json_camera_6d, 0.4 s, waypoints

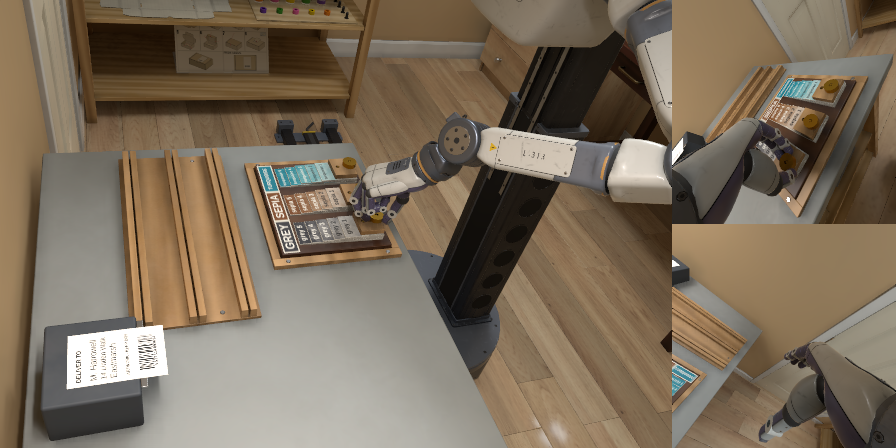R -109 -470 1042, -17 73 67, -94 8 -33, 96, tips 15 -12 123, 21 106 124, 4 106 125, -13 107 122, -28 104 102. L 72 -17 1063, -16 73 66, 96 26 -6, 18, tips 15 -29 124, 25 -63 126, 6 -63 125, -10 -40 61, -21 -39 55. Camera 731, 17 -73 -67
{"right": {"position": [-0.109, -0.470, 1.042], "rotation": [0.293, 0.684, -0.668, -0.941, 0.082, -0.329], "gripper": 0.096, "thumb": [0.015, -0.012, 0.123], "index": [0.021, 0.106, 0.124], "middle": [0.004, 0.106, 0.125], "ring": [-0.013, 0.107, 0.122], "little": [-0.028, 0.104, 0.102]}, "left": {"position": [0.072, -0.017, 1.063], "rotation": [0.221, -0.628, 0.746, 0.962, 0.265, -0.062], "gripper": 0.018, "thumb": [0.015, -0.029, 0.124], "index": [0.025, -0.063, 0.126], "middle": [0.006, -0.063, 0.125], "ring": [-0.010, -0.040, 0.061], "little": [-0.021, -0.039, 0.055]}}

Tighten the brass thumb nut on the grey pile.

{"right": {"position": [-0.109, -0.470, 1.042], "rotation": [0.294, 0.683, -0.668, -0.941, 0.083, -0.329], "gripper": 0.096, "thumb": [0.015, -0.012, 0.123], "index": [0.021, 0.106, 0.124], "middle": [0.004, 0.106, 0.125], "ring": [-0.013, 0.107, 0.122], "little": [-0.028, 0.104, 0.102]}, "left": {"position": [0.071, -0.017, 1.063], "rotation": [0.647, -0.429, 0.631, 0.745, 0.533, -0.401], "gripper": 0.004, "thumb": [0.016, -0.042, 0.121], "index": [0.022, -0.055, 0.123], "middle": [0.006, -0.058, 0.123], "ring": [-0.010, -0.041, 0.057], "little": [-0.021, -0.040, 0.052]}}
